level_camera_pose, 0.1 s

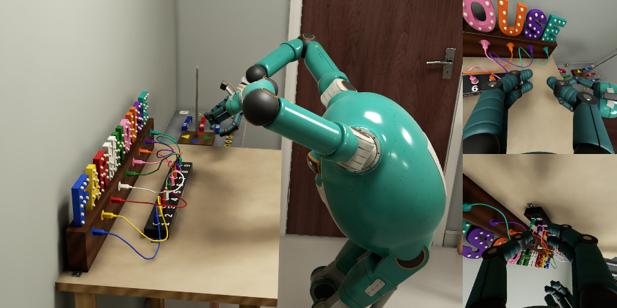R -25 761 2038, -55 70 -46, 81 31 -50, 22, tips 0 -20 146, 12 20 147, -12 19 147. L -40 660 1910, -68 51 53, 40 -34 85, 22, tips 0 20 145, 12 -19 147, -12 -19 147. Base. Camera 1744, 1 39 92, 100 -3 0
R494690759445570454581531450022t500500500i500500500m500500500 L490665727432551553540466585022t500500500i500500500m500500500 B500500500

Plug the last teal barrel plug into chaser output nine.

done
